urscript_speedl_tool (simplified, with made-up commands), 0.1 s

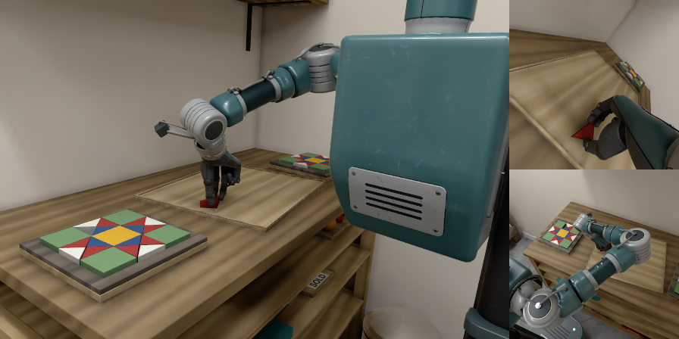R -78 298 854, 1 100 3, 27 -3 96, 27, tips 15 24 125, 25 67 126, 7 65 126, -10 40 66, -22 39 60. Base. Camera 330, 1 26 97, 100 -5 0

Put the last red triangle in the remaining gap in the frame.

speedl(in_tool([-0.001, -0.005, -0.031, 0.00, 0.00, 0.00]), a=5)
rq_move(180)
set_thumb([0.000, 0.000, 0.000])
set_index([0.000, 0.000, 0.000])
set_middle([0.000, 0.000, 0.000])
set_ring([0.000, 0.000, 0.000])
set_little([0.010, 0.000, -0.010])
set_base([0.000, 0.000, 0.00])
